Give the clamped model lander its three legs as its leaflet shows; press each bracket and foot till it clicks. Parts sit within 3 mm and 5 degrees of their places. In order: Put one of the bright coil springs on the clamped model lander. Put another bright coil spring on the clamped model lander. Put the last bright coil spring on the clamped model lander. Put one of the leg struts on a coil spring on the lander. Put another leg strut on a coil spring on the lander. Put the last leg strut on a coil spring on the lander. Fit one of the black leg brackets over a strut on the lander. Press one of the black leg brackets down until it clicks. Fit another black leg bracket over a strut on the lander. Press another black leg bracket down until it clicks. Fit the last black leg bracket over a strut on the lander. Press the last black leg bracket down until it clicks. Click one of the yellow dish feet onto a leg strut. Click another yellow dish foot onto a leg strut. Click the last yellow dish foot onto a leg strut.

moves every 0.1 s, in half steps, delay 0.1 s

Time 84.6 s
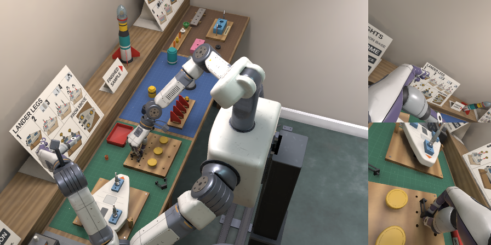C546 R457876563501600498426499433000t515539624i517553626m506545563r490543556l478542551e530777610 L409751472514526596596474493096t515512623i521394624m504394625r487393622l472396602e459806400

hold
Rt502509497i501492497
Rt500503499i500498499
Rt500499500i500501500
Rt500496500i500503500
Rt500494500i499506500m500500501r500500501
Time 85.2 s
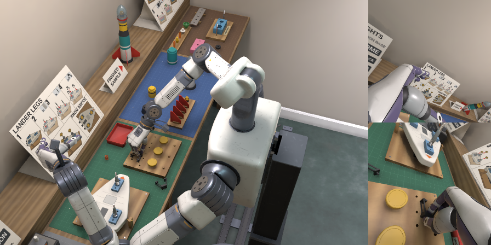C546 R457876563501600498426499433000t515538624i516554626m506545563r490543556l478542551e530777610 L409751472514526596596474493096t515512623i521394624m504394625r487393622l472396602e459806400

Rt500487500i498514499m500499505r500497503l500500503
Rt500491500i498514499m500499504r500498506l501498505
Rt500495500i499508500m500499507r500499504l501497506
Ri500501501m500500505r500500503l500499503
Rm500500505r500500502l500500502
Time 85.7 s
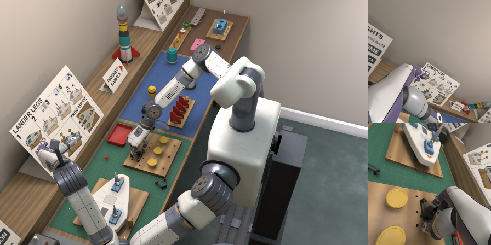C546 R457876563501600498426499433014t515527624i515568625m506543569r490541561l479540556e530777610 L409751472514526596596474493096t515512623i521394624m504394625r487393622l472396602e459806400

R500498500i500498500l500500502
R500488500m500500502r500500502l501499503
R500476500m500500502r500500502
R500460500r500500502
R500456500r500500502
